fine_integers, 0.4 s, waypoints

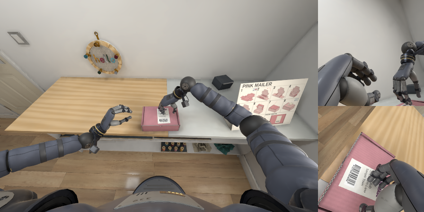R 520 -59 106, -1 -14 -99, 7 99 -14, 47, tips 15 16 124, 21 78 125, 4 79 126, -12 78 121, -28 80 109. L 445 156 184, 44 -84 -33, -48 9 -87, 18, tips 15 -30 124, 21 -63 126, 4 -63 126, -13 -64 122, -28 -65 110. Base. Head 0 50. Camera 126 0 632, 64 0 -77, 0 -100 0
52037,-5877,10594,-1138,-31313,2168,4720,1469,1610,12392,2115,7784,12540,375,7875,12566,-1218,7798,12116,-2781,8036,10945,44518,15560,18377,-10729,22827,-17866,1805,1531,-3017,12420,2140,-6344,12584,396,-6301,12556,-1274,-6378,12184,-2787,-6535,10961,0,0,0,12,8726

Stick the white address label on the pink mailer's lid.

51194,-5866,9137,-1143,-31286,2176,4731,1477,1612,12394,2120,7798,12518,372,7819,12545,-1216,7814,12118,-2785,8051,10944,44570,15555,18300,-10741,22831,-17857,1798,1548,-3040,12464,2142,-6338,12586,399,-6294,12558,-1278,-6387,12189,-2780,-6520,10959,5,0,0,35,8722
